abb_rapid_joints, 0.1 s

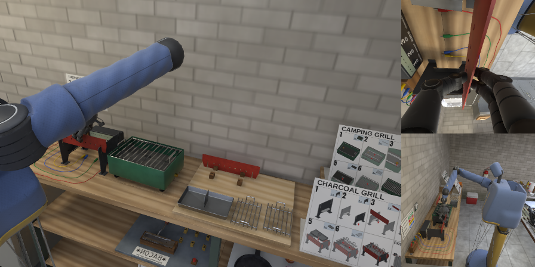R joints 104 14 -117 108 -37 14 -3, 623 195 189, -17 43 -89, -98 -19 9, 0, tips 0 -11 176, 15 8 178, -15 8 178. Torso joints 854. Base. Camera -261 -894 932, 80 37 -48, 44 -90 5
MoveAbsJ [104.1,14.2,-117.2,108.3,-37.1,13.5,-2.9], vmax, fine, tool0;
g_MoveTo 0.0;
Set_thumb [0.0,-11.1,175.9];
Set_index [15.2,8.4,178.1];
Set_middle [-15.2,7.9,178.1];
Set_torso [853.8];
Set_base [0.0,0.0,0.0];

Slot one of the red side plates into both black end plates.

MoveAbsJ [102.7,13.9,-117.8,107.6,-36.8,12.6,-3.8], vmax, fine, tool0;
Set_thumb [0.0,9.4,164.5];
Set_index [15.2,-10.5,168.3];
Set_middle [-15.2,-9.4,169.9];
Set_torso [855.8];
Set_base [0.0,-0.1,0.0];
